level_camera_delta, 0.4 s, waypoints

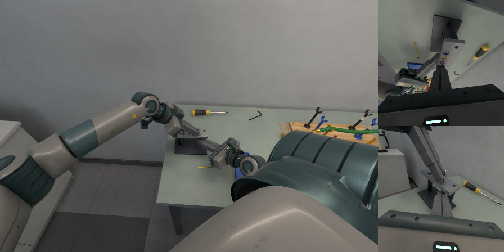R 47 615 453, -64 37 67, 73 0 69, 1. L 28 554 455, 63 75 19, -29 0 96, 2. Camera 1485, 0 75 66, 100 0 0

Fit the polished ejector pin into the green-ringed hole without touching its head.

R500500500500500500499 L500499500500500500522
